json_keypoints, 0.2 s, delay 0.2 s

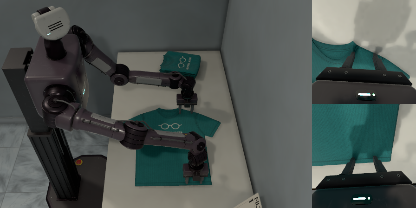R 620 -263 17, 0 0 -100, 100 1 0, 55. L 621 182 15, 0 0 -100, 100 -1 0, 55. Base. Camera 437 -1040 1402, 1 68 -73, 100 -2 -1
{"right": {"points": [620.3, -262.0, 137.3, 582.7, -262.7, 17.3, 658.2, -262.3, 17.4]}, "left": {"points": [621.5, 181.8, 135.4, 658.5, 181.5, 15.3, 583.9, 182.0, 15.5]}, "base": [0.0, 0.0, 0.000]}

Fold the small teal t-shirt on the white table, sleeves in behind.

{"right": {"points": [620.3, -262.4, 132.8, 587.9, -263.2, 12.7, 653.3, -262.9, 12.8]}, "left": {"points": [620.8, 181.7, 131.8, 658.0, 181.3, 11.8, 583.4, 181.8, 11.8]}}
